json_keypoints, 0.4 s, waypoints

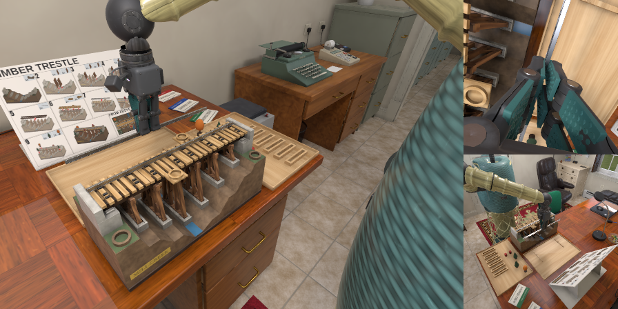R 673 157 207, 1 0 -100, 98 18 1, 4. Base. Camera 111 330 525, 64 -50 -58, -59 -81 4
{"arm": {"points": [672.3, 157.1, 327.0, 661.2, 154.9, 206.9, 685.3, 159.3, 207.1]}, "base": [0.0, 0.0, 0.000]}

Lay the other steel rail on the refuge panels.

{"arm": {"points": [584.6, 141.9, 352.6, 574.9, 139.6, 232.6, 594.5, 143.2, 232.6]}, "base": [0.1, 0.0, 0.000]}
